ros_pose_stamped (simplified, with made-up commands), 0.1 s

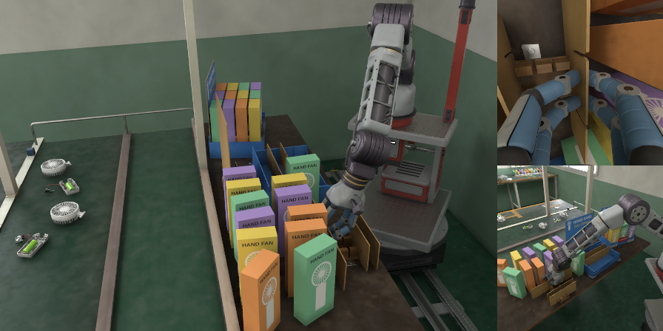R 1008 48 74, 24 -28 -93, 60 -71 37, 0, tips 18 -6 146, 18 8 146, -18 8 146, -18 -6 145. Base. Camera 1988 413 834, -75 -46 -47, -50 86 -4
pose: {position: {x: 1.0084, y: 0.0478, z: 0.0742}, orientation: {x: 0.923, y: 0.335, z: 0.065, w: 0.178}}
gripper: {position: 0.0000}
thumb: {thumb_x: 0.0184, thumb_y: -0.0062, thumb_z: 0.1465}
index: {index_x: 0.0184, index_y: 0.0080, index_z: 0.1465}
middle: {middle_x: -0.0184, middle_y: 0.0079, middle_z: 0.1460}
ring: {ring_x: -0.0184, ring_y: -0.0065, ring_z: 0.1455}
base: {forward: 0.0000, left: 0.0000, turn_left: 0.000}

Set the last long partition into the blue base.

pose: {position: {x: 1.0079, y: 0.0465, z: 0.0902}, orientation: {x: 0.923, y: 0.334, z: 0.065, w: 0.179}}
gripper: {position: 0.0006}
thumb: {thumb_x: 0.0184, thumb_y: 0.0082, thumb_z: 0.1397}
index: {index_x: 0.0184, index_y: -0.0127, index_z: 0.1365}
middle: {middle_x: -0.0184, middle_y: -0.0109, middle_z: 0.1362}
ring: {ring_x: -0.0184, ring_y: 0.0108, ring_z: 0.1369}
